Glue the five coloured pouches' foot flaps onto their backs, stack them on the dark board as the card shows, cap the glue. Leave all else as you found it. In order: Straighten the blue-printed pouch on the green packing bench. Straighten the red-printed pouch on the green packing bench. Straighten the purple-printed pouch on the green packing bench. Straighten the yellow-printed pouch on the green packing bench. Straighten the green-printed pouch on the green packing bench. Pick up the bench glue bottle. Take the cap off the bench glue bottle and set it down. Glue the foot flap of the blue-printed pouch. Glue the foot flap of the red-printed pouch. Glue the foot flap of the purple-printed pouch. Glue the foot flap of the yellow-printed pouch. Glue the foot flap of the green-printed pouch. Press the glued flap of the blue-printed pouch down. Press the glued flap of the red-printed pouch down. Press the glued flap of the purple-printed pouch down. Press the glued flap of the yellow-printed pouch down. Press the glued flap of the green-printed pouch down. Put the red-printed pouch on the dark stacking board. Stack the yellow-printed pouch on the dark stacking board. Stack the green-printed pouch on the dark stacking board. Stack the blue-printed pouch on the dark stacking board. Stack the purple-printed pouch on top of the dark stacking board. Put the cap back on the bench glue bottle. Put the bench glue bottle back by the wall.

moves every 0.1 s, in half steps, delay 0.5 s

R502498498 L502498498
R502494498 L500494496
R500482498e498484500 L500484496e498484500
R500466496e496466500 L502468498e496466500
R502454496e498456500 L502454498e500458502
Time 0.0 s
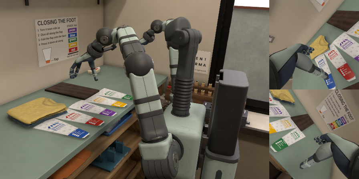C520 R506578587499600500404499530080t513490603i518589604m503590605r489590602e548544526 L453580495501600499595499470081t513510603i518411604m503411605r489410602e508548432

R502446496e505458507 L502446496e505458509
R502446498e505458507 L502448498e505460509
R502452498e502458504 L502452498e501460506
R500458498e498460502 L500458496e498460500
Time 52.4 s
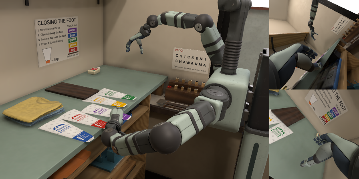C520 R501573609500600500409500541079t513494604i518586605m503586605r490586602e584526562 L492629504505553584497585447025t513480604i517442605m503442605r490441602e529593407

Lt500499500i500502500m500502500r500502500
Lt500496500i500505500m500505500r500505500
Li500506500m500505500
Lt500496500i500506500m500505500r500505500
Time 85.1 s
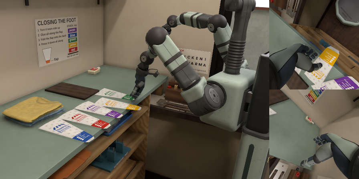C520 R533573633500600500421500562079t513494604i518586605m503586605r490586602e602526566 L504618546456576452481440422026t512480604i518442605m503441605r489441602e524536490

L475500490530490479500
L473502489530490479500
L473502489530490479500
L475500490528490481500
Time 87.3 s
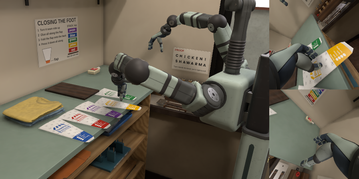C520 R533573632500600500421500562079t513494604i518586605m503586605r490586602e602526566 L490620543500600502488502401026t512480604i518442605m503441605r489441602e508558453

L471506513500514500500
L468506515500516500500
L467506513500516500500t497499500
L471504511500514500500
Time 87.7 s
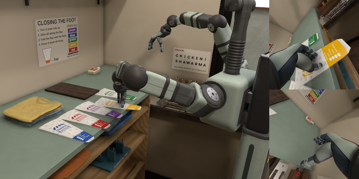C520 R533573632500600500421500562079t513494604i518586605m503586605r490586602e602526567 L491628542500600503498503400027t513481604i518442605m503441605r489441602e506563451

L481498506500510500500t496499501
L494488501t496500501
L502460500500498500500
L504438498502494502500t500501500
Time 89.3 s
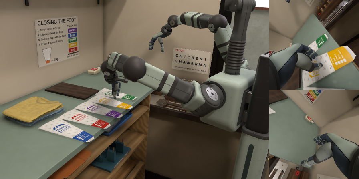C520 R535573634500600500423500564079t513494604i518586605m503586605r490586602e603526567 L482620549500600502482502402026t513480605i518442605m503441605r489441602e506558461

hold
hold
hold
hold
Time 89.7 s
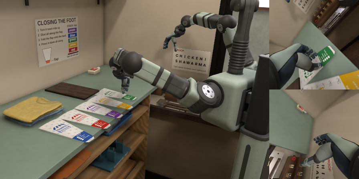C520 R558573644499600500433500574079t513494604i518586605m503586605r490586602e614526567 L493619568501600501468502405026t513480605i518441605m503441605r489441602e503557477

hold
L490498499500484500500
L476498498500470500500
L472498497498464500500
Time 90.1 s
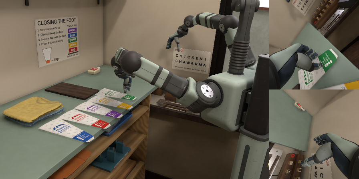C520 R561573645500600500434500576079t513494604i518586605m503586605r490586602e616526567 L494620570501600501466502406026t513480605i518442605m503441605r489441602e503558481

L472498497498464500500
L472496497498462500500
L474496498500464500500
L474498498500464500500
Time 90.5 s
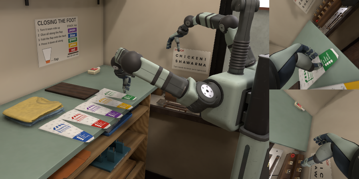C520 R561573645500600500434500576079t513494604i518586605m503586605r490586602e616526567 L493620570501600501473502404026t513480605i518442605m503441605r489441602e503558480

L472498497500464500500
L472496497498464500500
L474496498498464500500
L474496498500464500500
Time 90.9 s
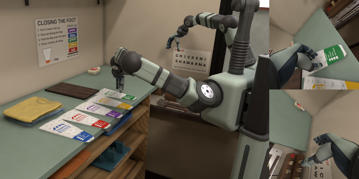C520 R561573645500600500434500576079t513494604i518586605m503586605r490586602e616526567 L486619569501600500501500400026t513480605i518442605m503441605r489441602e503557479

L472498497500464500500
L472498497498464500500
L474498498498464500500
L474496498498464500500e502500526
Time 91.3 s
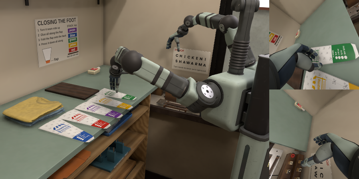C520 R561573645500600500434500576079t513494604i518586605m503586605r490586602e616526567 L479619569502600500527499404026t513480605i518442605m503441605r489441602e503557479

L474496498498464500500
L474498498498464500500
L472498497500464502500
L472498497500464502500
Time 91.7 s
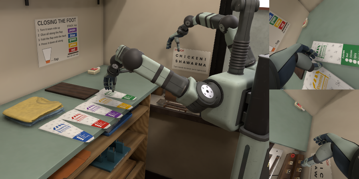C520 R561573645500600500434500576079t513494604i518586605m503586605r490586602e616526567 L473619568502600499553498415026t513480605i518442605m503441605r489441602e504555482

L474496498498464500500
L474496498498464500500
L476498498500466500500
L486498499500478500500
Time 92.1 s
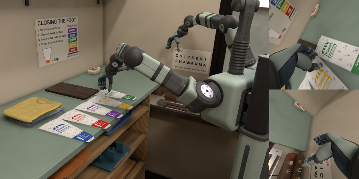C520 R561573645500600500434500576079t513494604i518586605m503586605r490586602e616526567 L466619568503600499574497433026t513480605i518442605m503441605r489441602e504555487

hold
hold
hold
L506502505t500503500i500497500m500497500r500497500
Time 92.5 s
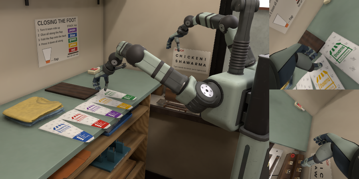C520 R561573645500600500434500576079t513494604i518586605m503586605r490586602e616526567 L460618568503600499589497455026t513480605i518442605m503441605r489441602e506554495

L509506511500500502500t500502500i500499500m500499500r500498500
R502500500 L511506513502500504500t500505500i500496500m500496500r500496500
L511506513t500501500i500499500m500499500r500499500
L511506511t500504500i500496500m500496500r500496500
L511506511500500502500t500501500i500499500m500499500r500499500
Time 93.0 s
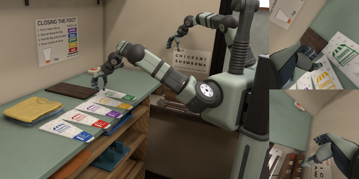C520 R561573645500600500434500576079t513494604i518586605m503586605r490586602e616526567 L459618568503600499592497461026t513480605i518442605m503441605r489441602e507554498

L511508511502500504500t500504500i500496500m500496500r500496500
L511508513t500501500i500499500m500499500r500499500
L511506513500500502500t500504500i500496500m500496500r500496500
L511506513500500504500t500501500i500499500m500499500r500499500
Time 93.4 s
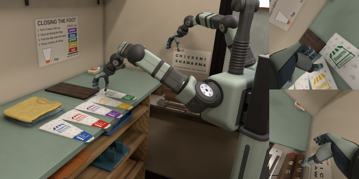C520 R561573645500600500434500576079t513494604i518586605m503586605r490586602e616526567 L460620570502600500592498461033t512483605i518438605m503438605r489438602e507554500

L511510513502500504500t500504500i500496500m500496500r500496500
L509516515502500504500t500506500i500494500m500494500r500494500
L503522512t500509500i500491500m500491500r500491500
L495522508502500504500
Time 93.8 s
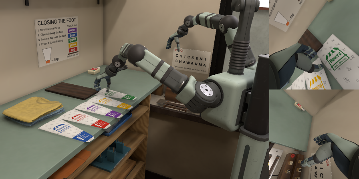C520 R561573645500600500434500576079t513494604i518586605m503586605r490586602e616526567 L462622573500600500592500461038t512486605i518435605m503435605r489435602e508555502

L496516502505500511500
L498508500507500515500
L502504498505500511500t501503500i500497500m500498500r500498500
L504506496i500498500
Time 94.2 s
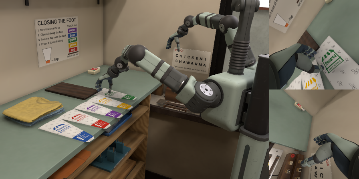C520 R561573645500600500434500576079t513494604i518586605m503586605r490586602e616526567 L464625576497600501592503461046t512490605i518431605m503431605r489431602e508556505

Lt501505500i500496500m500496500r500496500
L506508497498500498500i500499500m500498500r500498500
L509508495t501509499i500496500m500495500r500496500
L509508495t501509499i500498500m500498500r500498500
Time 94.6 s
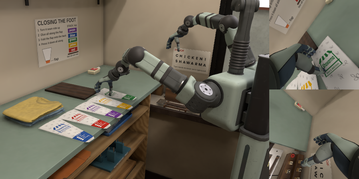C520 R561573645500600500434500576079t513494604i518586605m503586605r490586602e616526567 L463628578491599504592510461060t512497605i518425605m503424605r489424602e507558505

L509508495t502514498i500495500m500496500r500495500
L509508495498500500500t501516497m500497500
Lt501515497
L504504498t501511497i500498500
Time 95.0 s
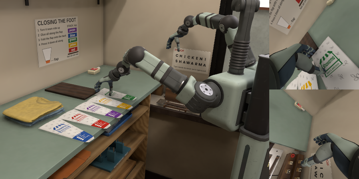C520 R561573645500600500434500576079t513494604i518586605m503586605r490586602e616526567 L463628577490599505592511461063t512497605i518421605m503421605r489421602e507557505

L504496498498500496500
L506486497497500492500t501503499
L506476497497500492500t499497502e502498502
L506474499497500494500t499493503
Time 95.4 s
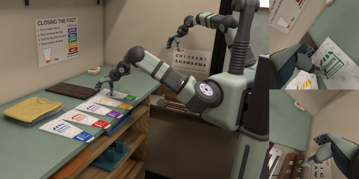C520 R561573645500600500434500576079t513494604i518586605m503586605r490586602e616526567 L464628577491599504592510461074t513504605i518417606m503417605r489416602e507557504

L504484498498500496500t499492503i500501500
hold
hold
hold
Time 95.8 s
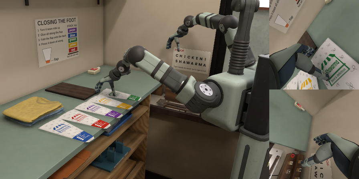C520 R561573645500600500434500576079t513494604i518586605m503586605r490586602e616526567 L464627577494600502592506461081t514514602i518415606m503416605r489415602e508557505

L508480497500512500500t500499500i500501500m500501500r500501500
L516464496500524500500t500498500r500504500
L522470496500530500500t500494501i500503501m500502500
L522486496500534500500t500498500i500502500m500502500r500502500
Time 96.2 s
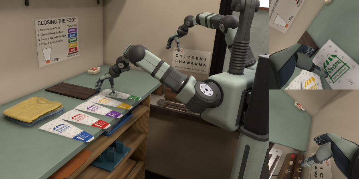C520 R561573645500600500434500576079t513494604i518586605m503586605r490586602e616526567 L465624576497600501592503461078t513506605i518416606m503416605r489415602e508556505

L522496496500536500500t500497500i500503500m500505500r500504500
L523500494500536500500i500502499r500505500
L525498494500536500500t500497500i500502500m500505500r500505500
L525498494500536500500i500503500m500505500r500505500
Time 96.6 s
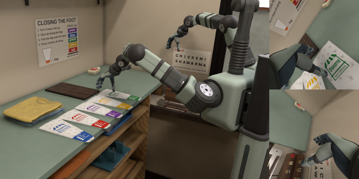C520 R561573645500600500434500576079t513494604i518586605m503586605r490586602e616526567 L467620576498600501588503453075t513505605i518417606m503417605r489417602e508554501

L524498496500536500500t500497500i500504500m500505500r500504500
L524498496498536500500t500496500i500505500m500505500r500505500
L524498496498536500500t500493500m500505500r500504500
L524498496500536500500t500497500i500505500m500505500r500505500
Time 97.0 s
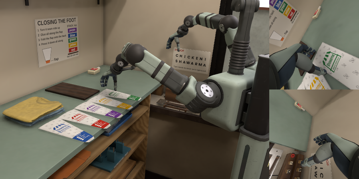C520 R561573645500600500434500576079t513494604i518586605m503586605r490586602e616526567 L471619575498600501573503432067t513501605i518420606m503421605r489422602e506553493

L524498496500534500500t500495500i500503500m500505500r500504500
L524498496500534500500i500504500m500505500r500505500e493512489
L522498496500536500500t500494500i500504500m500504500r500504500
L522500496500536500500t500492500i500505500m500505500r500504500
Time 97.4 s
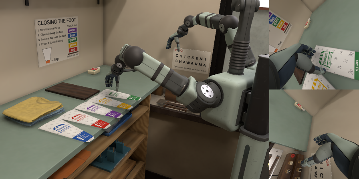C520 R561573645500600500434500576079t513494604i518586605m503586605r490586602e616526567 L476619575498600501552502414059t513497605i518425606m503427605r489427602e505554487

L525498494500536500500t500497500i500504500m500504500r500504500
L527498494500536498500t500497500i500505500m500505500r500505500
L524498496500536500500t500495500i500505500m500504500r500504500
L522498496498534500500i500506500
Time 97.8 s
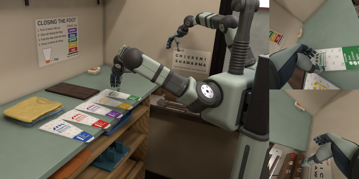C520 R561573645500600500434500576079t513494604i518586605m503586605r490586602e616526567 L481618574499600502527502404048t513492605i518429606m503433605r489433602e504556483

L514498497498520500500t500498499i500502499
L506498501500506500500t500494498i500505499m500502499
Lt499498500i500502500m500500499
Lm500499500
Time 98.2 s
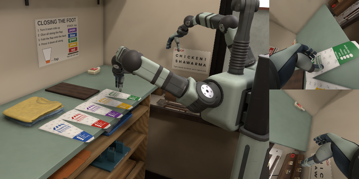C520 R561573645500600500434500576079t513494604i518586605m503586605r490586602e616526567 L486618573500600502500502400037t513486605i518435606m503438605r489438602e503557481

L504502498m500499500
L508516501500496500500
L512530501500492500500
L514538501500490500500
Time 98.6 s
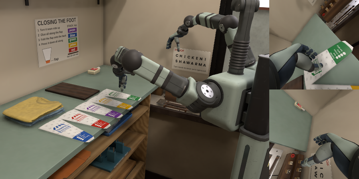C520 R561573645500600500434500576079t513494604i518586605m503586605r490586602e616526567 L489618573500600502484501401028t513481604i518440605m503441605r489440602e503556482

L514538503500490498500
L510530501
L506520499
L517512492500502502500
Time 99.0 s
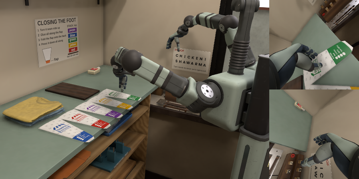C520 R561573645500600500434500576079t513494604i518586605m503586605r490586602e616526567 L489620573500600502485502401026t512480605i518441605m503441605r489440602e503557482

L530508483500506502500
L534508477500508500500t503501500e496510480
L536508475500506498500t505503500e496512478
L536506475498506498500e498508480
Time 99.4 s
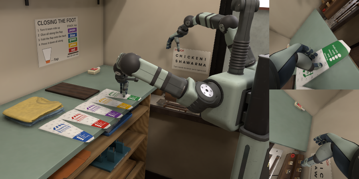C520 R561573645500600500434500576079t513494604i518586605m503586605r490586602e616526567 L492628573501600501491502400026t512480605i518442605m503441605r489440602e502560482

L534506477498506500500t506504501e499504484
L524506484t505504501
Lt504504501
Lt504505501i500499500
